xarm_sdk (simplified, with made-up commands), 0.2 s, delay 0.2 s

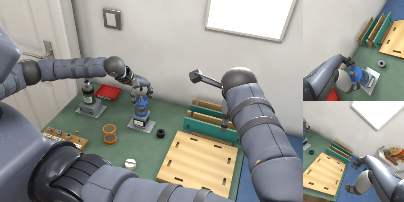R 474 -385 329, 0 0 -100, 100 -1 0, 56, tips 15 12 124, 24 83 125, 6 82 125, -10 40 66, -21 39 60. L 615 -12 145, -1 0 -100, -92 38 1, 46, tips 16 -16 124, 25 -77 125, 6 -78 125, -10 -43 56, -22 -42 51. Base. Camera -115 -455 849, 68 37 -64, 49 -87 2
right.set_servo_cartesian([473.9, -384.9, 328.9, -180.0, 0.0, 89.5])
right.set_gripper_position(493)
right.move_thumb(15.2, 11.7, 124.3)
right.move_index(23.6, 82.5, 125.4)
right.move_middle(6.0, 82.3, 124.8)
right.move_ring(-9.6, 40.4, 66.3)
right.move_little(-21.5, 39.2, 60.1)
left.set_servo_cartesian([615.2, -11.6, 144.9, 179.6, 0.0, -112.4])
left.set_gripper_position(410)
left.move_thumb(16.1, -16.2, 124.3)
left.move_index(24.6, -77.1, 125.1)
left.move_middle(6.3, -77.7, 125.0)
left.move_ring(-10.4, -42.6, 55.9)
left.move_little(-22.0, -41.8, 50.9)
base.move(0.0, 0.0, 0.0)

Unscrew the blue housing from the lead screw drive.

right.set_servo_cartesian([474.2, -384.9, 328.7, -180.0, 0.0, 89.5])
right.move_thumb(15.3, 11.4, 124.3)
right.move_index(23.8, 82.5, 124.7)
right.move_middle(6.0, 82.5, 124.9)
right.move_ring(-9.6, 40.4, 66.4)
right.move_little(-21.3, 39.2, 60.2)
left.set_servo_cartesian([616.5, -11.9, 144.9, 179.8, 0.0, -59.0])
left.set_gripper_position(274)
left.move_thumb(18.2, -54.2, 112.4)
left.move_index(22.1, -58.0, 121.1)
left.move_middle(5.7, -58.4, 120.0)
left.move_ring(-10.7, -42.6, 55.8)
left.move_little(-21.6, -41.8, 50.9)
base.move(-0.2, 0.0, 0.0)
